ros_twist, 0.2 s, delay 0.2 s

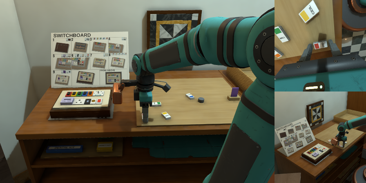R 409 212 804, 0 0 -100, -99 -15 0, 55. Camera -379 145 1318, 88 11 -46, 12 -99 -1

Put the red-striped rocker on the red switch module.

twist: {linear: {x: -0.001, y: 0.001, z: -0.001}, angular: {x: -0.01, y: 0.01, z: 0.00}}
gripper: {position: 0.003}
